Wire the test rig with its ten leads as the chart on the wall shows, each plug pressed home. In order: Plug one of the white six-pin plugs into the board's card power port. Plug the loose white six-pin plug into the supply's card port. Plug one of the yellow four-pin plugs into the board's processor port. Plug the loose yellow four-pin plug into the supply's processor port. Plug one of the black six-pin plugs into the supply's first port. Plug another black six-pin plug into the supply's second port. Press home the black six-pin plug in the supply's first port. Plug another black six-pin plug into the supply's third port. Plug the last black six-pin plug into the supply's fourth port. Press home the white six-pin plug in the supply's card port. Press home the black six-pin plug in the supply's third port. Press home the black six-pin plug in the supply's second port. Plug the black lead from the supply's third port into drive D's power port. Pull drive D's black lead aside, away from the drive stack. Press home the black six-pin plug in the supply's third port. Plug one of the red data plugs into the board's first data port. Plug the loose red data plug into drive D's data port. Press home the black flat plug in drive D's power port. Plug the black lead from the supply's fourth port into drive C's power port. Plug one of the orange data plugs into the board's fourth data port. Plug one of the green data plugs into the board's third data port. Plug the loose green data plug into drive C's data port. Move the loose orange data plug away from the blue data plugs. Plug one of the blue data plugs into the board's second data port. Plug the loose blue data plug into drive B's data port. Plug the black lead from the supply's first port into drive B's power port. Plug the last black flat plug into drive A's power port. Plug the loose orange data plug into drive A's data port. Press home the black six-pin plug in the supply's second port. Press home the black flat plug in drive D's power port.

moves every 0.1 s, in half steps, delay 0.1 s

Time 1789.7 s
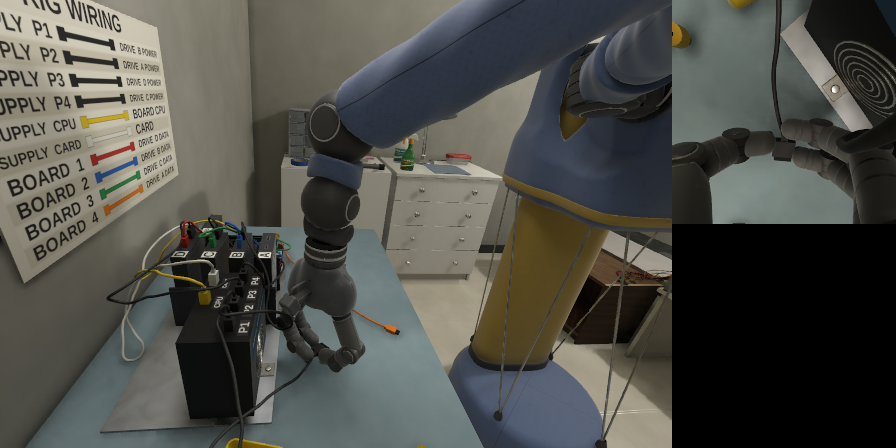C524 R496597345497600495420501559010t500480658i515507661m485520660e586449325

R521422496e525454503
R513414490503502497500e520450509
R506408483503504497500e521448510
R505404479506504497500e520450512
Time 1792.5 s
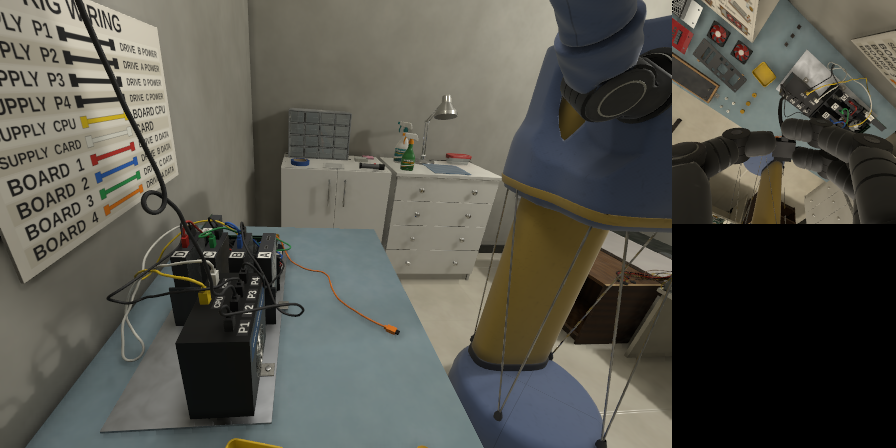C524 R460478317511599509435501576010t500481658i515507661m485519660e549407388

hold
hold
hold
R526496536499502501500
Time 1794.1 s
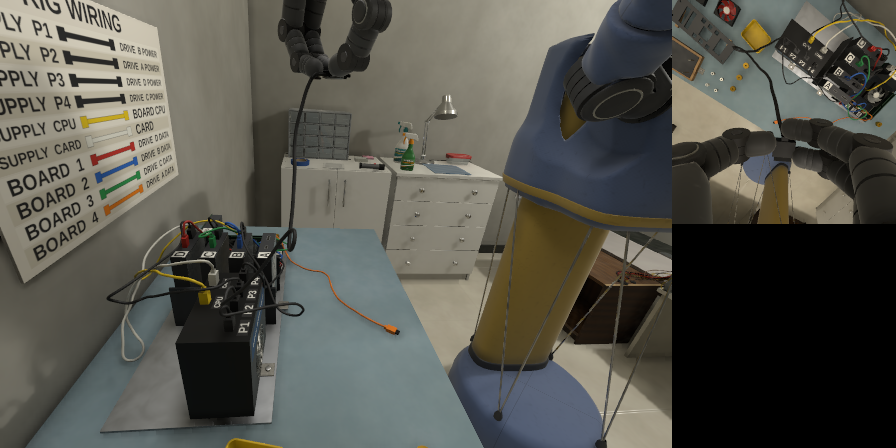C524 R496498351504600502440501580010t500481658i515506661m485519660e604388354

R559576535499502504500e529536452
R556580532e522540454
R553582526500500503500
R548586523499500501500
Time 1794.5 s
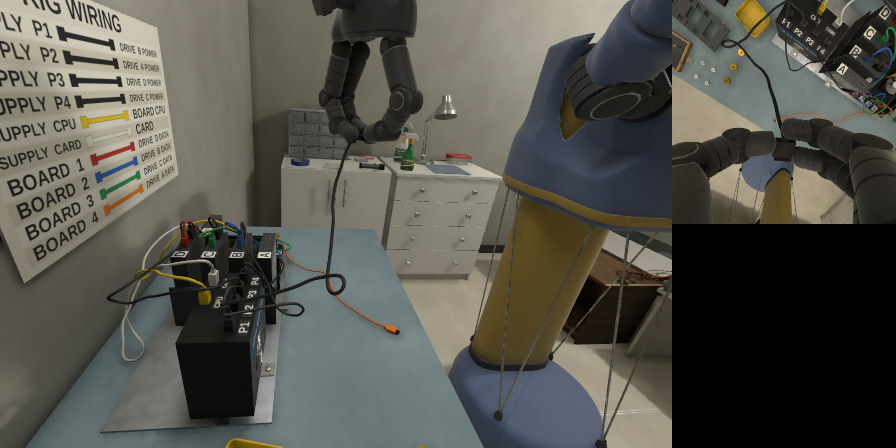C524 R508516358501600500441500581010t500481658i515506661m485519660e613395343

R542590520499502501500
R538592519499502501500e493550465
R535592513497500503500e489552466
R532594513e483558466
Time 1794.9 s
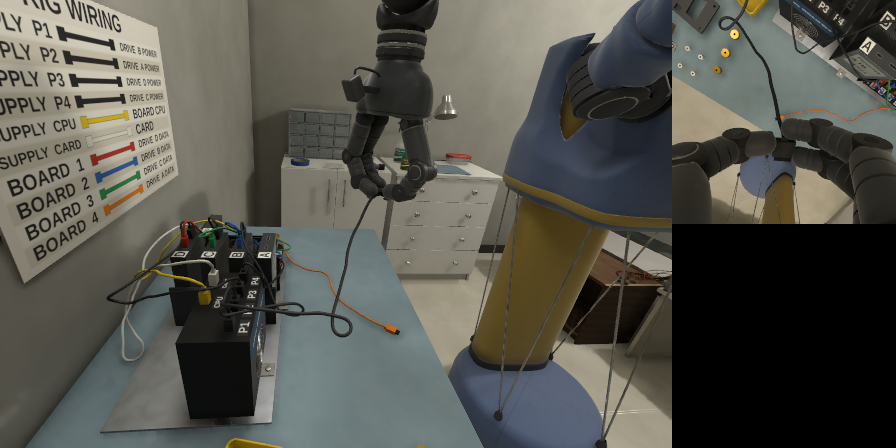C524 R517537361500600499442501581010t500481658i515506661m485519660e615405334

R531596512500500503500e479564467
R530596510e481562469
R530594510e478564471
R531594512499500501500e476566473
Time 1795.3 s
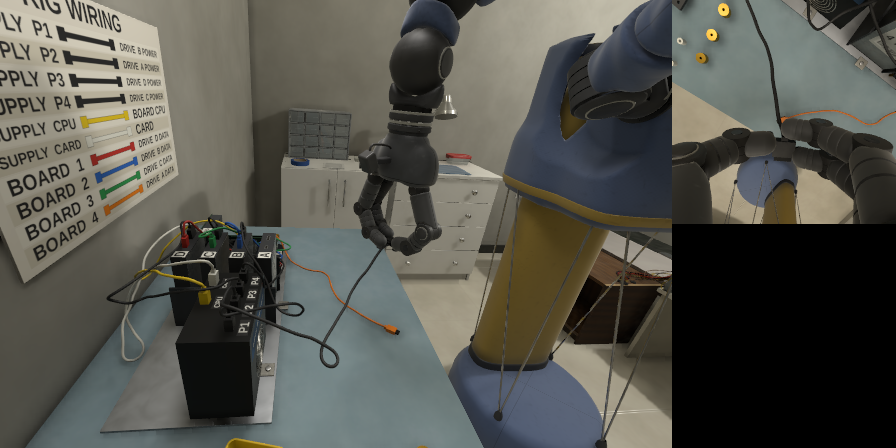C524 R523558363499600499442500581010t500481658i515506661m485519660e612417327

R528594512497500503500e476568473
R524588510e475566477
R521578507e476562481
R514566506e479554484
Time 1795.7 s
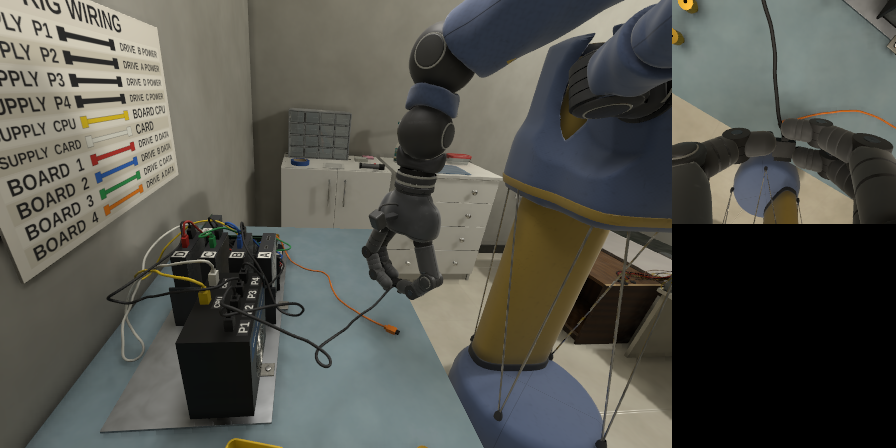C524 R529579365498600498441500581010t500481658i515506661m485519660e608430322

R508554506e480546488
R506530503
hold
R503496503
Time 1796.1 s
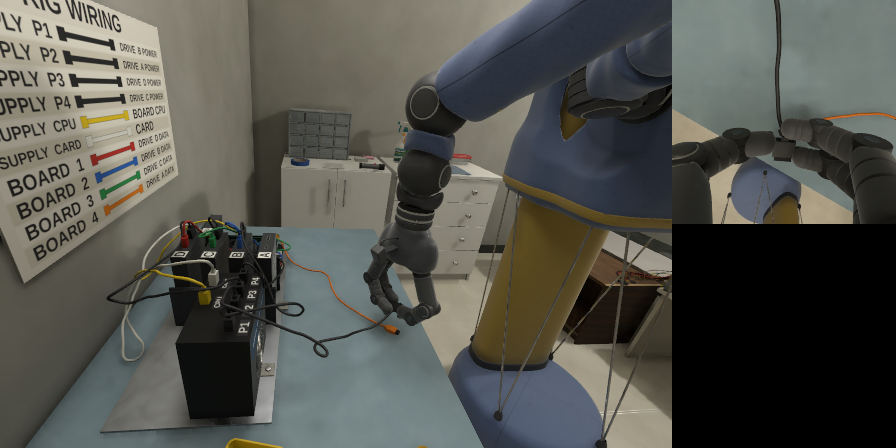C524 R531591366498600498441500581010t500481658i515506661m485519660e605438320

hold
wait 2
R501498501
R500498500
hold
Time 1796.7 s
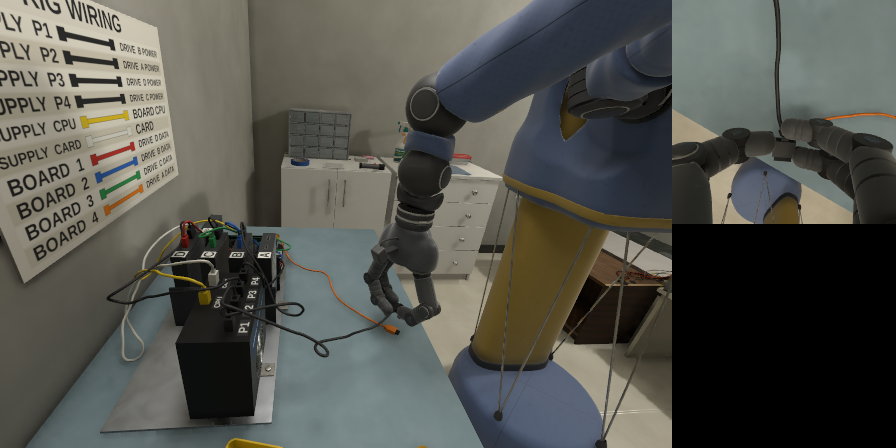C524 R531591366498600498441500581010t500481658i515506661m485519660e605439320

hold
hold
R515508516
R529518527
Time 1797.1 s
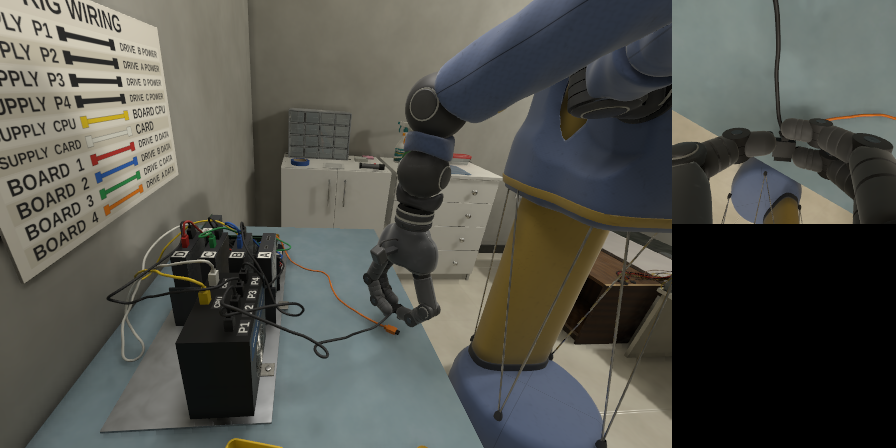C524 R531592366498600498441500581010t500481658i515506661m485519660e605439320

R534524532
R532522530
R521512519
R510502507
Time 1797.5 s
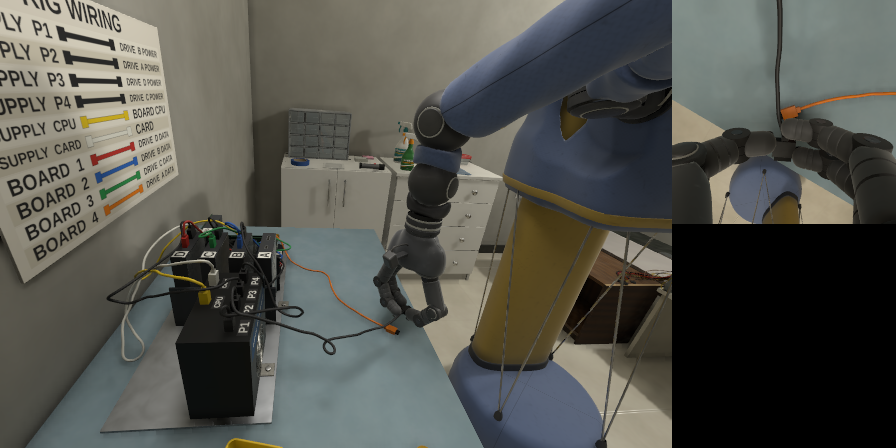C524 R537597372498600498442500581010t500481658i515506661m485519660e604443319

hold
hold
hold
hold
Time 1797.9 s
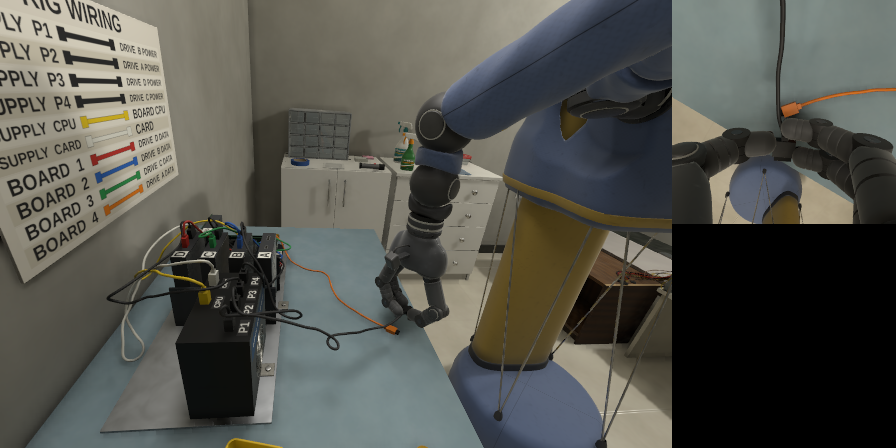C524 R538597372498600498442500581010t500481658i515506661m485519660e605443318

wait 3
R499496501
R489502497t500507497m500493498
R476508490i500494496
R470512487
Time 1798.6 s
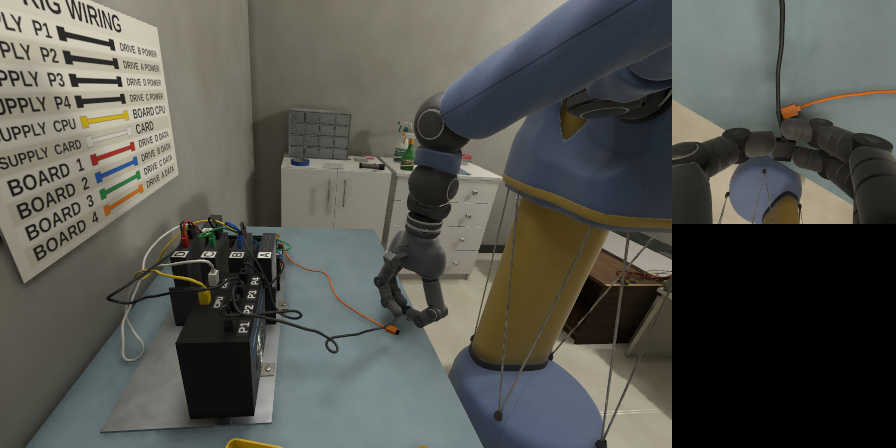C524 R537597372498600498441500581010t500481658i515506661m485520660e604443318

R472512488500500503500
R483506494i500494497
Rt500507498
Rm500494498
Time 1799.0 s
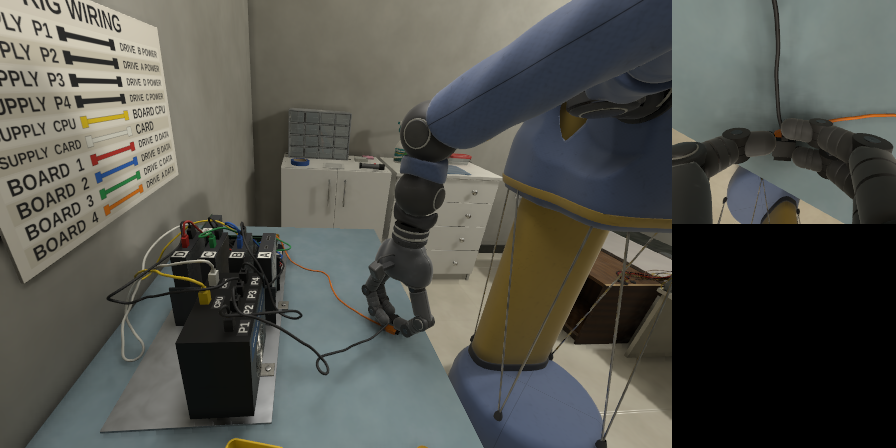C524 R531600369497600498441500581010t500481658i515506661m485519660e602447318

hold
Rm500494497
Ri500493496
Rm500493497
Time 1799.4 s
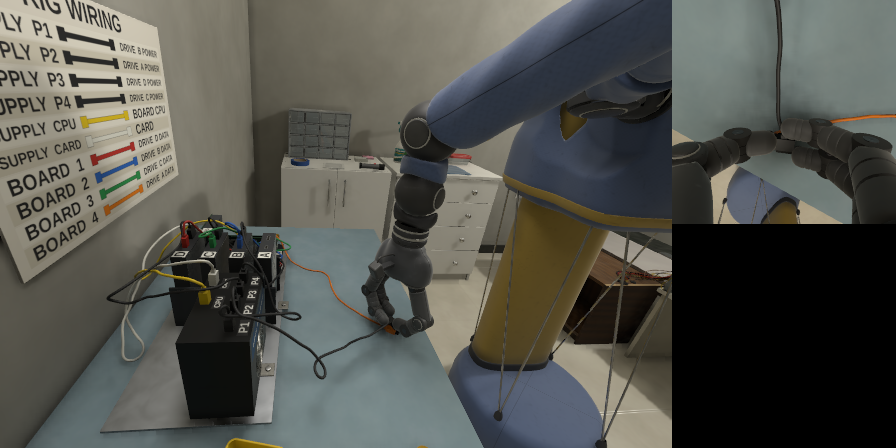C524 R531600369497600498441500581009t500481659i515506661m485519661e602447318

Rt500507496
hold
hold
hold
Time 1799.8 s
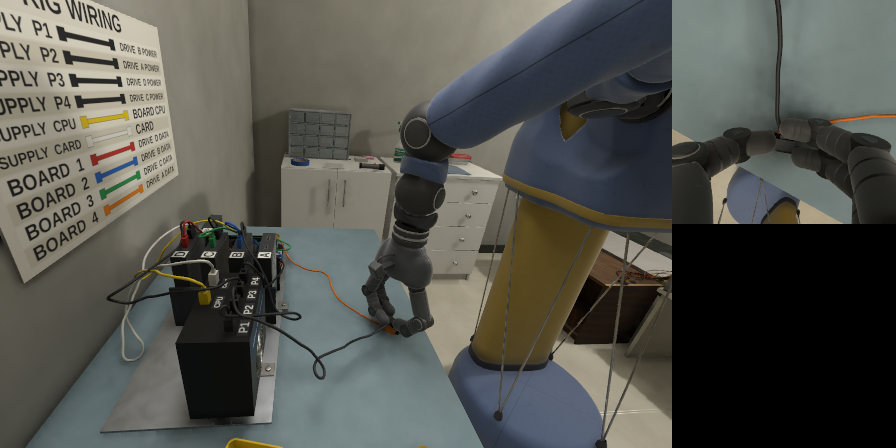C524 R531600369497600498441500581009t500481660i515505661m485519660e602447318

hold
hold
hold
hold
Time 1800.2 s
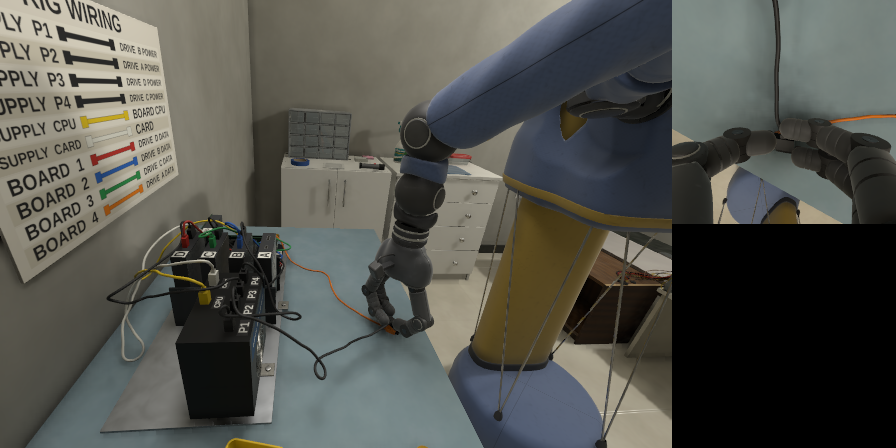C524 R531600369497600498441500581009t500481660i515505661m485519660e602447318

hold
hold
hold
hold
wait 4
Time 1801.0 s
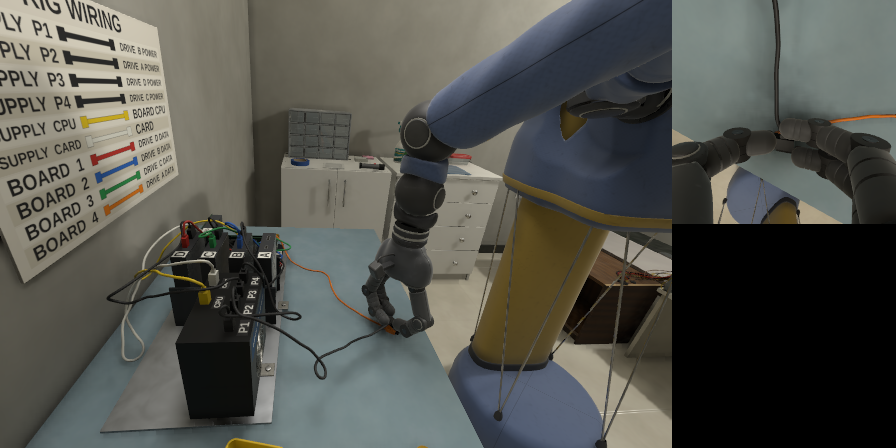C524 R531600369497600498441500581008t500481660i515505661m485518660e602447318

hold
hold
R503502503e487504504
R503508503
R503510503
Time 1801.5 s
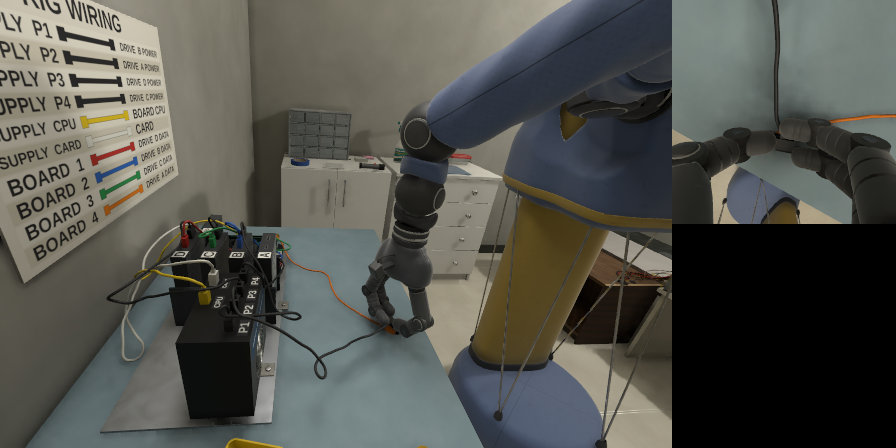C524 R531601369497600498441500581008t500481660i515505661m485518660e601446319

R504510504499498499500
hold
R503504503500500500500
hold
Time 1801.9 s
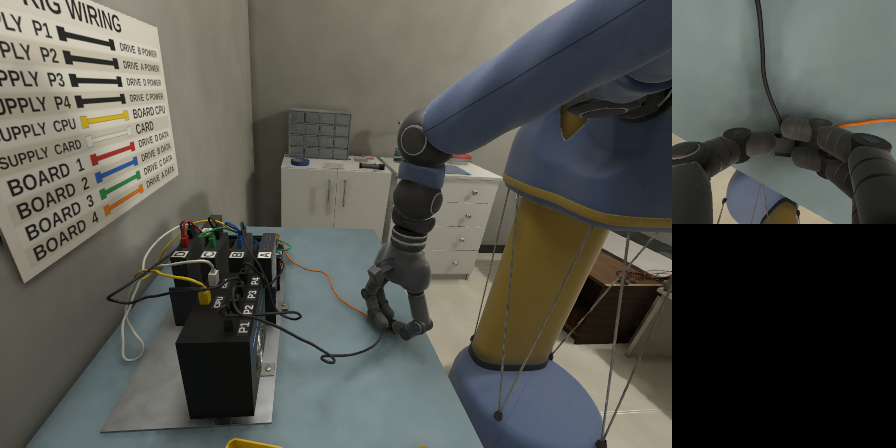C524 R531603369497600497441501581009t500481659i515507662m485519660e599447319

hold
hold
Rt500505497i500495495m500495498
Rt500499499i500505497m500500499
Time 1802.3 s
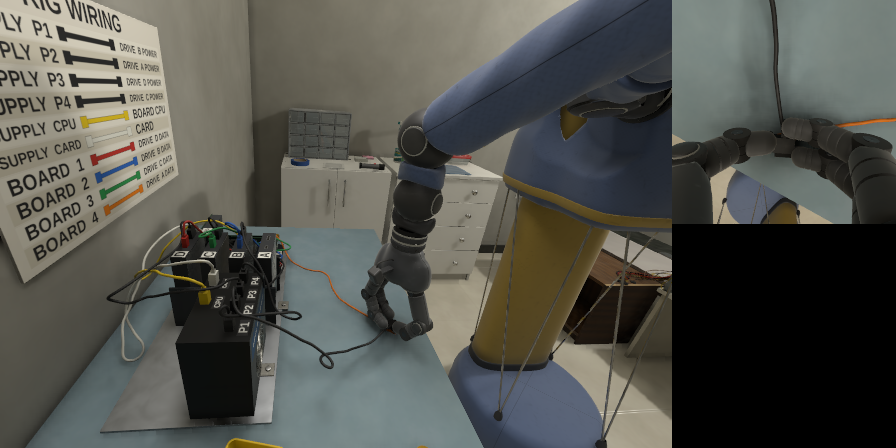C524 R531603369497600498441500581009t500481659i515507663m485519660e600448319

Rt500493500i500516498m500506500
Rt500492501i500518499m500507500
Rt500493501
hold
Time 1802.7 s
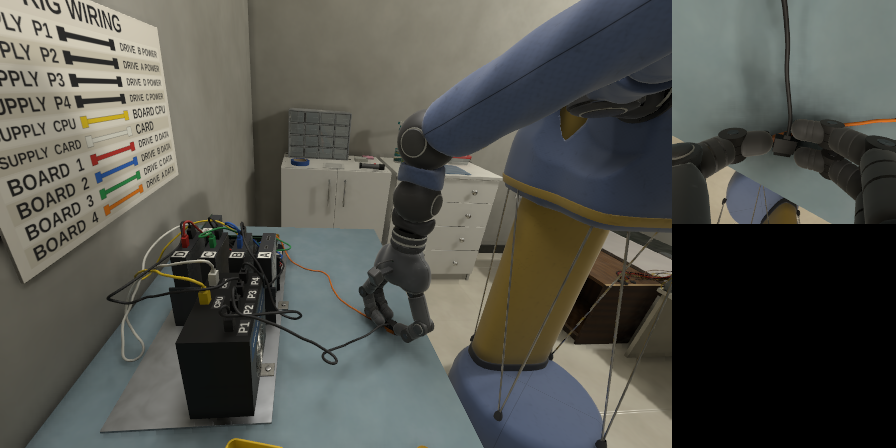C524 R531603369497600498441500581023t500476658i515520660m485523660e600448319

Rt500499500
hold
R501496501
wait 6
Rt500497500i500503500m500504500
hold
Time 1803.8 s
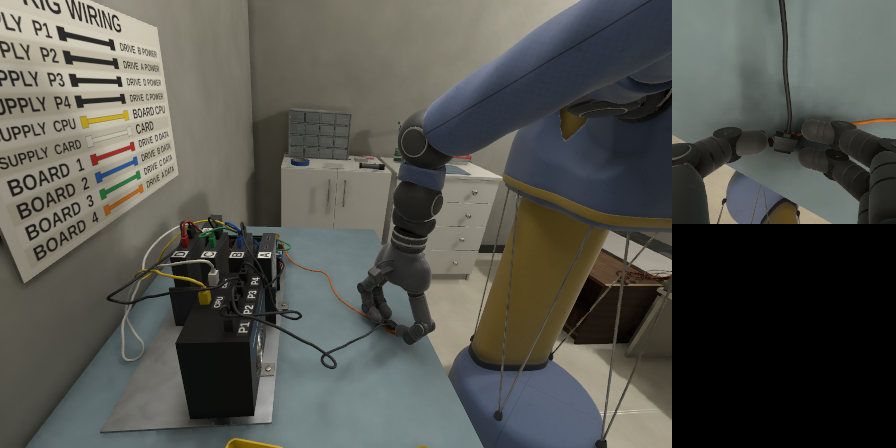C524 R531603369497600498441500581031t500473659i515526660m485526660e600448319

R501494501t500497500
hold
R501496501497500503500
R499498501487498510500
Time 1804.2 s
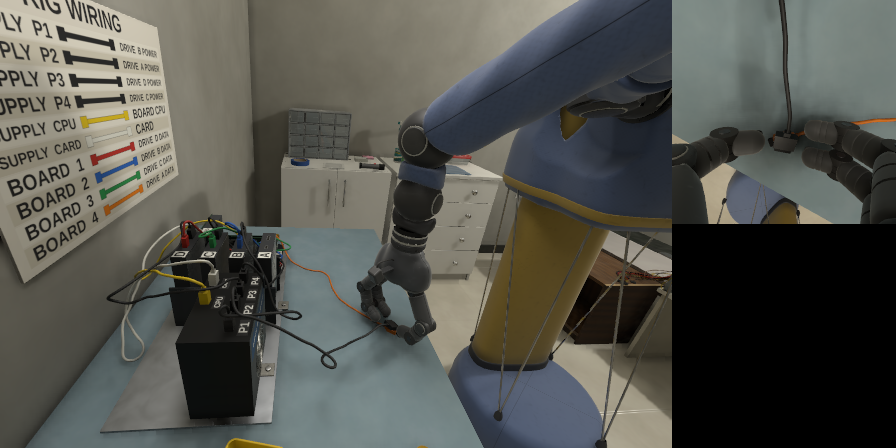C524 R531603369497600498441500581037t500469659i515529660m485529660e600448319

R494496500480496517500
R493496498476494521500
R496500501476494521500
R500504503486498514500
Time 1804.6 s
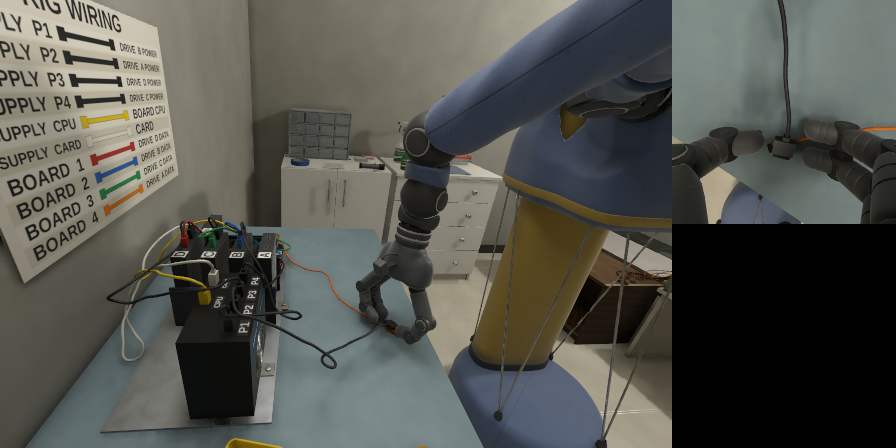C524 R530603368487598485439504579038t500469659i515529660m485530660e597447320

R501506501494500506500
R501504501
R500502503
hold
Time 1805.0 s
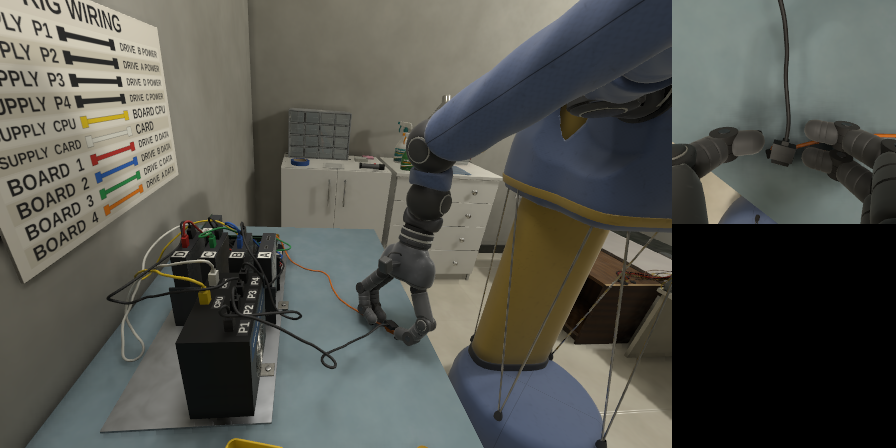C524 R529604368481596479437505578038t500469659i515529660m485530660e594448321

hold
Rt500503500i500499500m500499500
Rt500507500i500495500m500495500
Rt500506500
Ri500495500m500495500
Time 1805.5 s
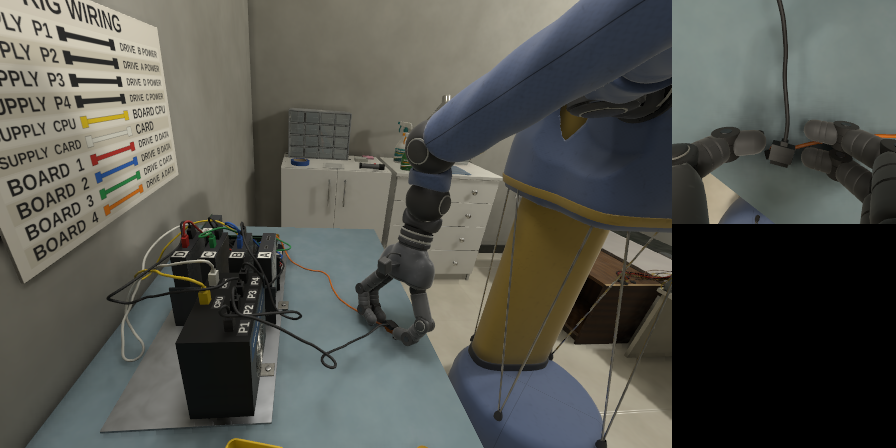C524 R529605368481596479437505578033t500472659i515528660m485528660e594449321

Rt500502500i500495500m500495500
Ri500495500m500495500
Rt500502500i500495500m500495500
Rt500503500i500495500m500495500
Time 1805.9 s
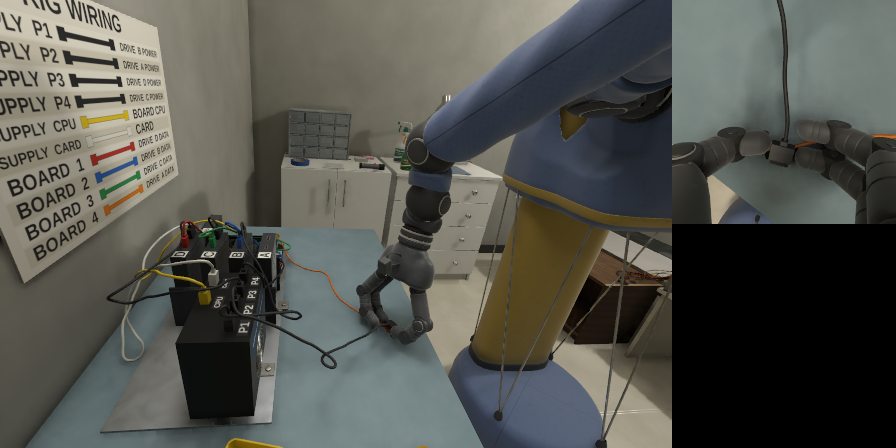C524 R529605368481596479437505578023t500476659i515521660m485522660e594449321

Rt500504500i500495500m500495500
Rt500499500i500495500m500500499
Ri500494499m500501499
Ri500494499
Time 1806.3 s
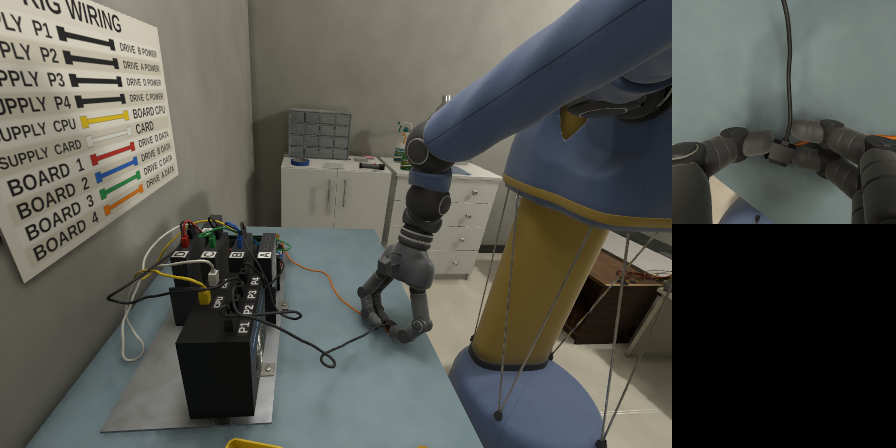C524 R529605368481596479437505578017t500478659i515516660m485519661e594449321

Ri500495500
Ri500495500
Ri500495500
Ri500495500
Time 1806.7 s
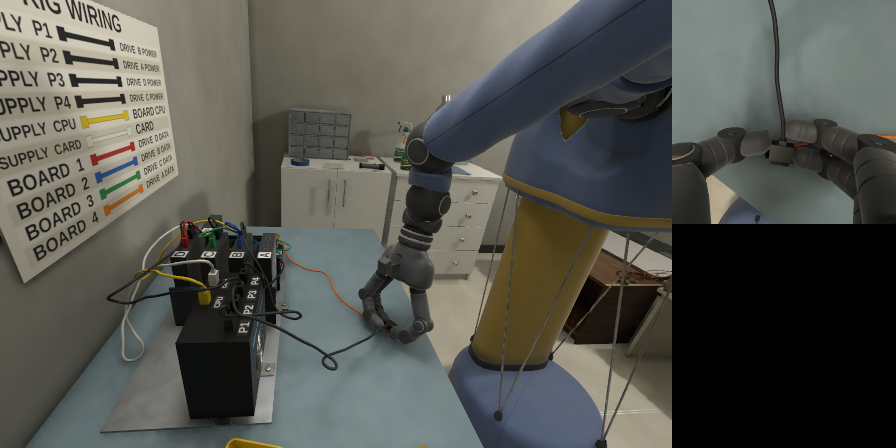C524 R529605368481596479437505578016t500476659i515510660m485520660e594449321

Ri500495499
Rt500505498i500498498m500498499
Rt500509496i500496497m500495498
Rt500513495i500494496m500492497
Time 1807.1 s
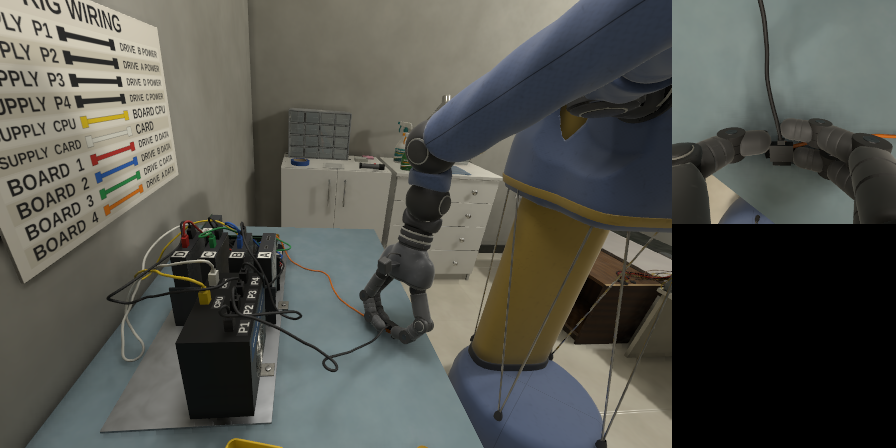C524 R529605368481596479437505578014t500476659i515506660m485520660e594449321

Rt500512495i500493496
hold
Rm500490496
Rt500510495
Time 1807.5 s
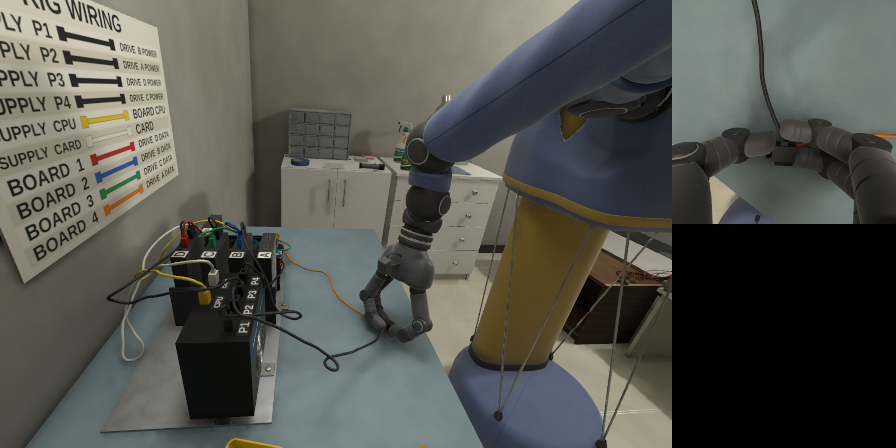C524 R529605368481596479437505578010t500480658i515505659m485520660e594449321

Ri500493497
hold
R503494503
R503488503
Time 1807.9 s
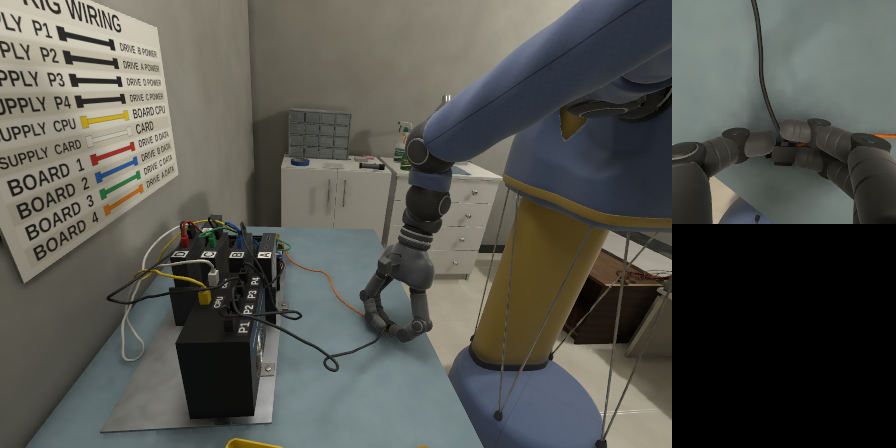C524 R529605368481596479437505578010t500480658i515504659m485520660e594449321

R501478501
R500470500
R499464499
R497460497e507470507
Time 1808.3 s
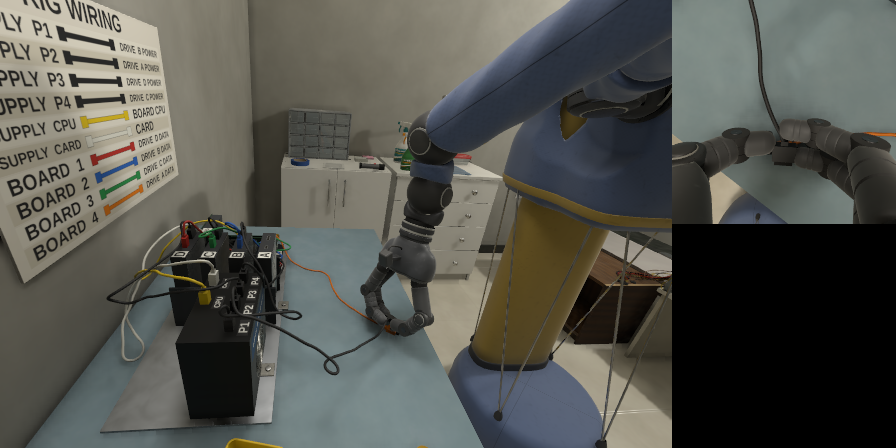C524 R529600368481596479437505578009t500480658i515504659m485520660e595446321

R497468497e501480507
R500484500
hold
hold
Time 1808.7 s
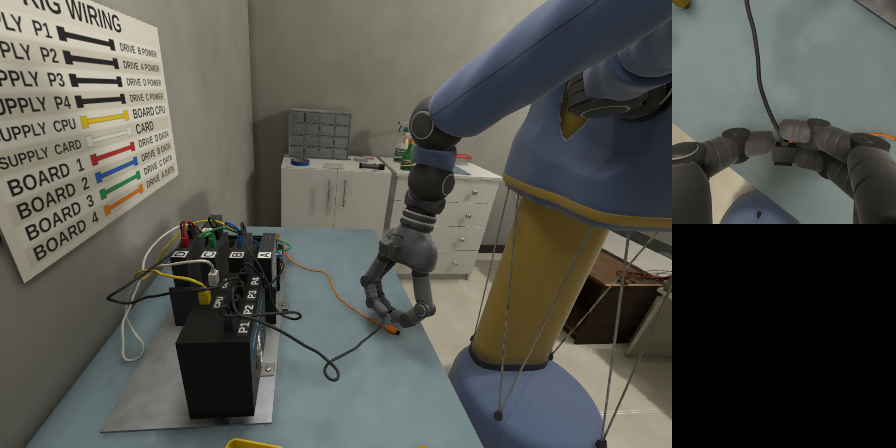C524 R528595367482596479437505578009t500480658i515504659m485520660e596441322

hold
hold
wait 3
R496456513497514503500
R490416524494528508500
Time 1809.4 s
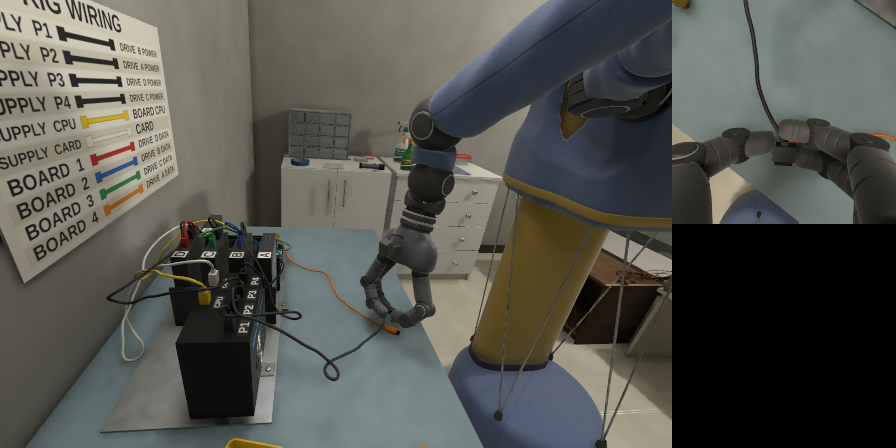C524 R528596367481596479437505578009t500480658i515503659m485520660e597441322

R487400530494532511500
R481404529494532514500e544452505
R469412528493528518500e540462503
R454422528493524524500e534480498
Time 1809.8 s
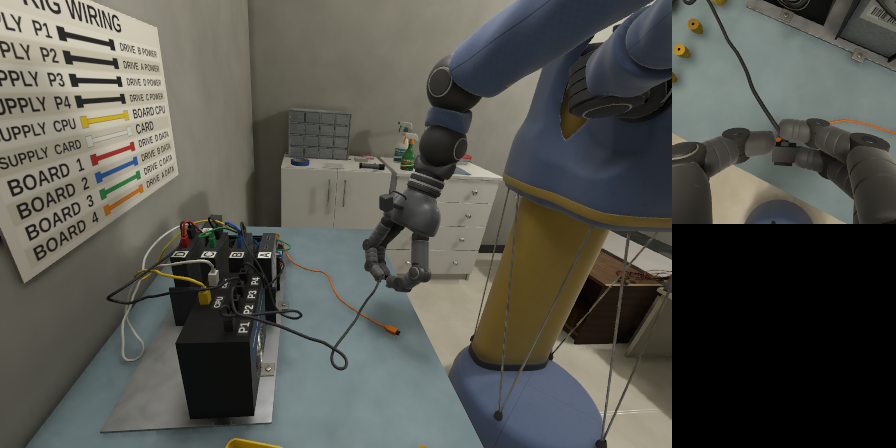C524 R524577373470593480456505589009t500480658i515503659m485520660e605429324

R446432528493520530500e527500490
R440440525493516532500e521516485
R437446525492514535500e516532479
R436452523492514535500e516548473
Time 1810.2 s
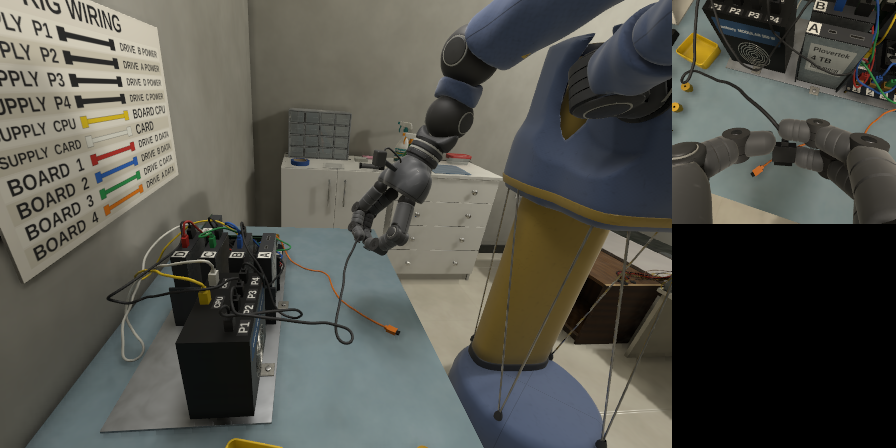C524 R512562378449584481469503595009t500480658i515503659m485520660e610425324

R438458522494512537500e519568465
R439466520494510537500
R440472516495510538500
R443480516497510537500e545646443
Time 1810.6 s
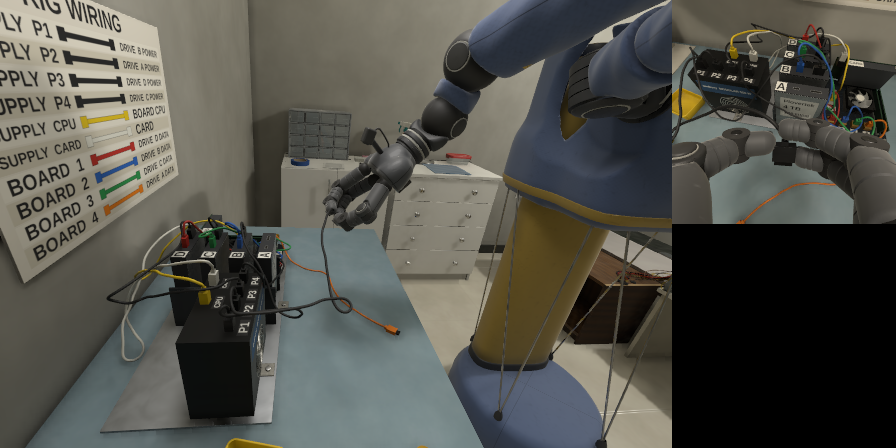C524 R498553382428568482477501597009t500480658i515503659m485520660e613435318

R453486512497508534500e542636454
R459490512497506531500e544646460
R462494512498506530500e550670462
R462498509498504530500e551684472
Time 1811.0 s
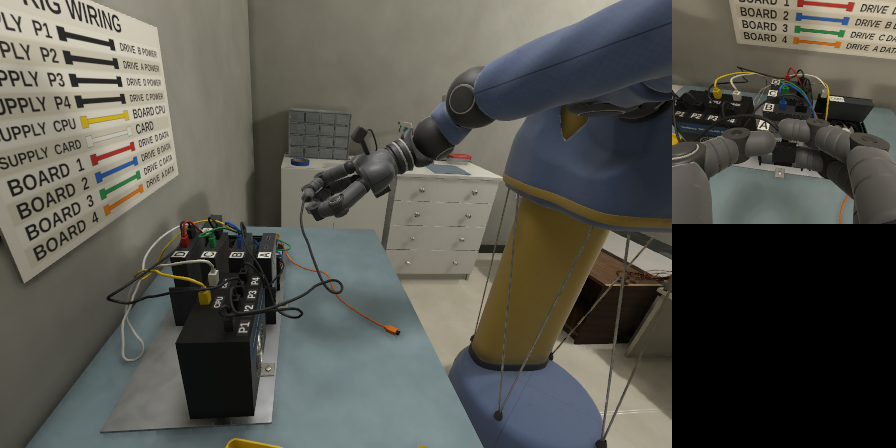C524 R486549385414549485483499598009t500480658i515503659m485520660e620460309

R463500508498504530500
R463504508498506530500
R457508508500506531500
R455516508500504531500
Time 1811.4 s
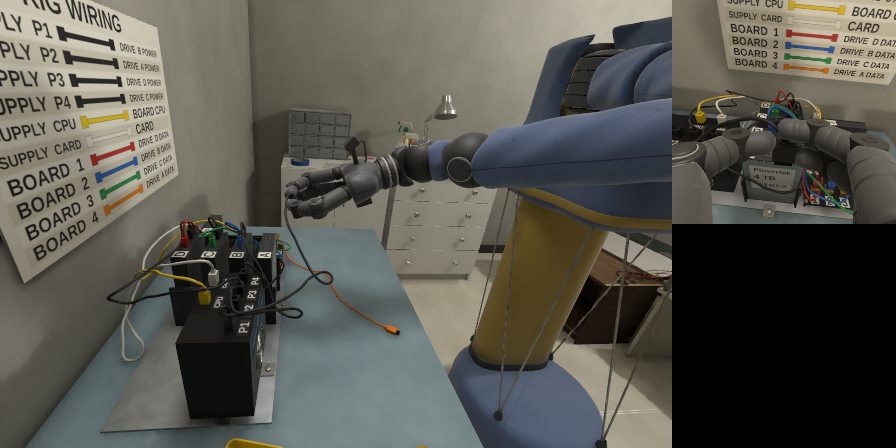C524 R477549386406531487486497599009t500480658i515503659m485520660e627493306

R459530507498502524500
R466542508498502516500e480598528
R472546508e478568524
R480542505500500506500e480550520
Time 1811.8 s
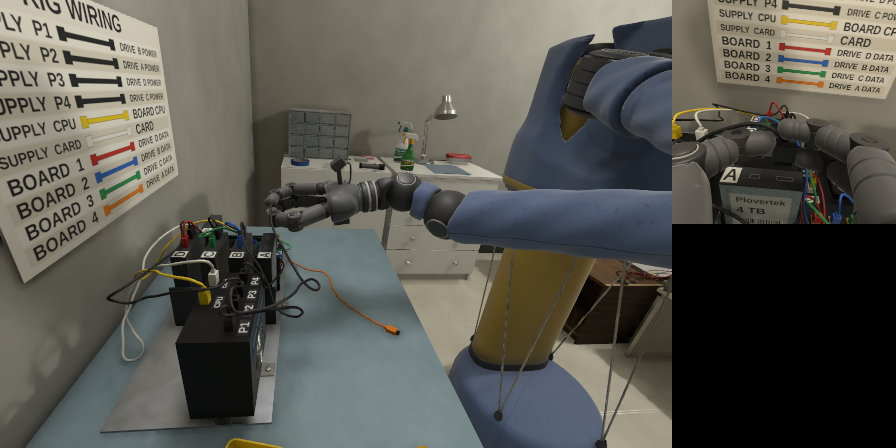C524 R468555387402516490489496599009t500481658i515503659m485520660e625520310

R491524506e489530511
R499506504
hold
hold
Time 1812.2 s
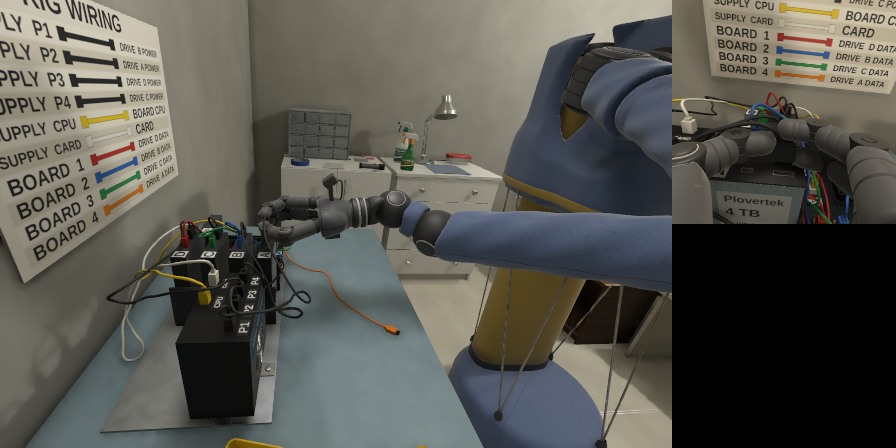C524 R465561388402514490489496599008t500481658i515503659m485520660e623527313

hold
hold
hold
hold
hold
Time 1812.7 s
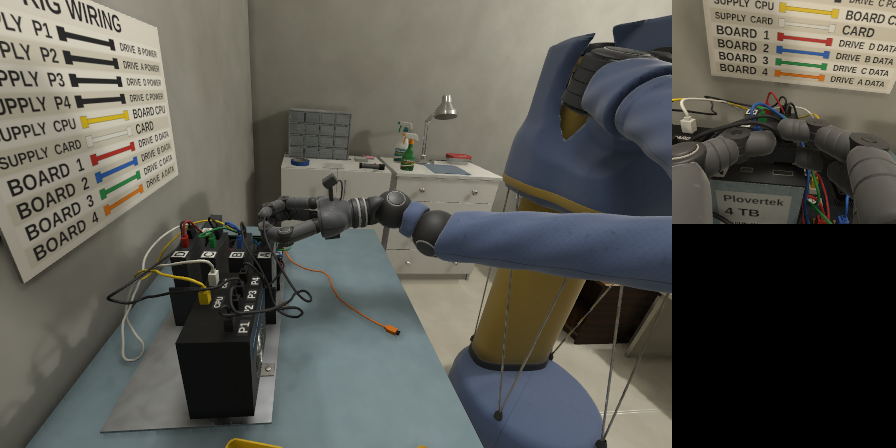C524 R464561388402514490489496599008t500481658i515503659m485520660e623527313

hold
hold
hold
hold
hold
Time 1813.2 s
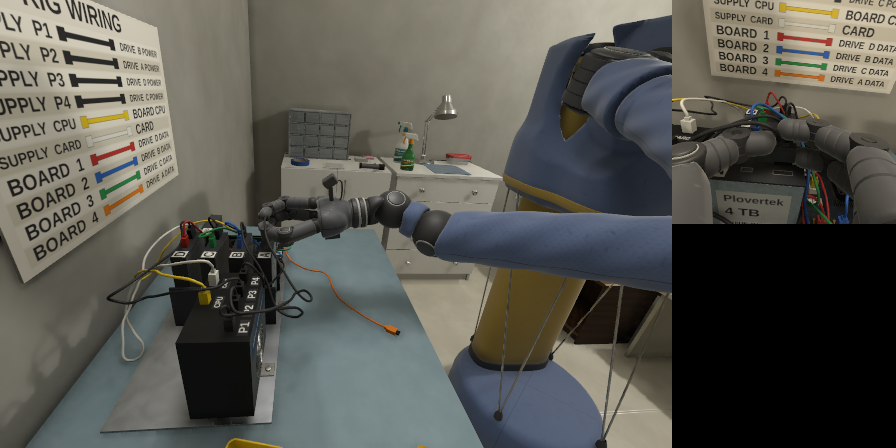C524 R465561388402514490489496599008t500481658i515503659m485520660e623527313

hold
hold
hold
hold
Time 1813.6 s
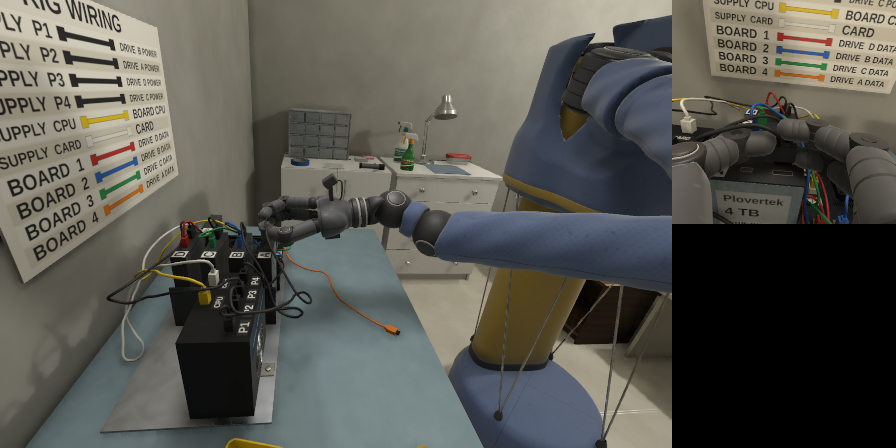C524 R465561388401514490489496599008t500481658i515503659m485520660e623527313

hold
hold
hold
hold
hold
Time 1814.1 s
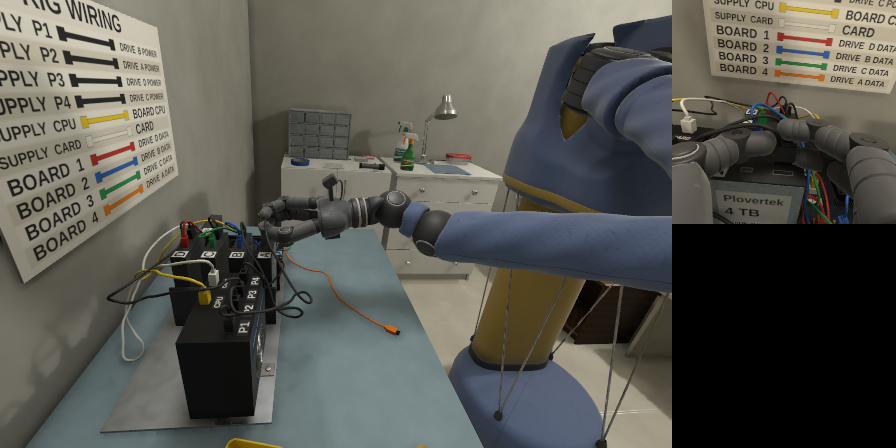C524 R465561388402514490489496599008t500481658i515503659m485520660e623527313

hold
hold
hold
hold
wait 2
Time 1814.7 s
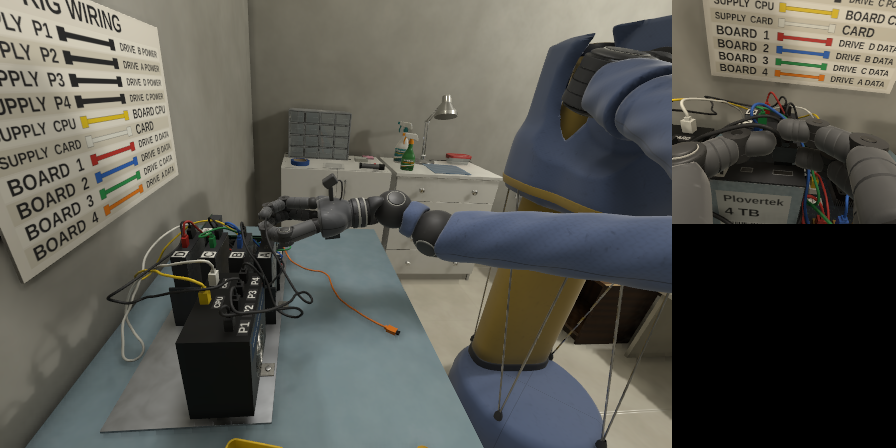C524 R465561388402514490489496599008t500481658i515503659m485520660e623527313

hold
hold
hold
hold
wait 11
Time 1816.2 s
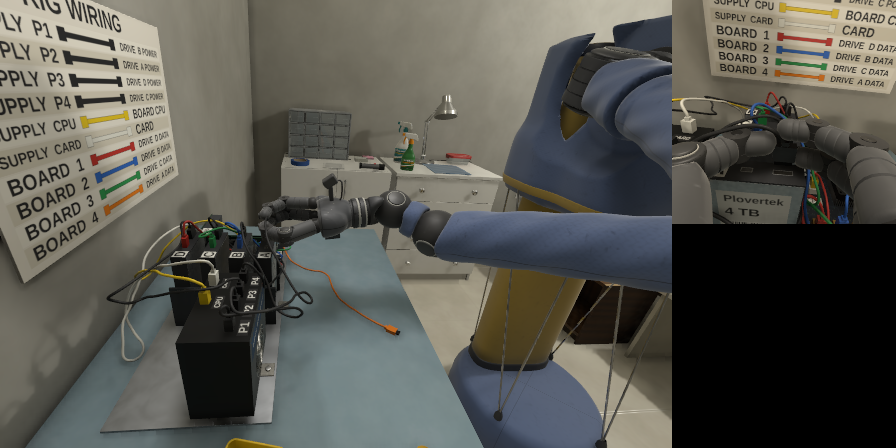C524 R465561388402514490489496599008t500481658i515503659m485520660e623527313

hold
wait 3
R506500506499498496500
R508504506497496494500
hold
